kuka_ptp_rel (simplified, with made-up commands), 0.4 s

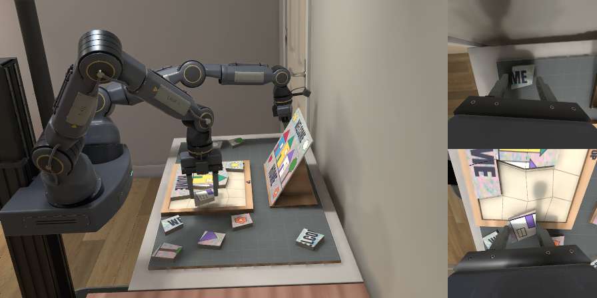R joints 6 33 18 109 -40 50 -58, 433 -172 71, 0 -1 -100, 99 12 0, 56. L joints 7 76 -5 18 -12 76 -16, 729 301 47, 15 -2 -99, -16 -99 0, 60. Torso joints 506. Base. Camera 535 -1330 697, -3 92 -39, 100 1 -6

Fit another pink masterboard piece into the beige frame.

R: PTP_REL {A1 -0.69, A2 4.04, A3 8.09, A4 0.41, A5 -5.39, A6 2.65, A7 -27.54}
R: GRIP(53.8)
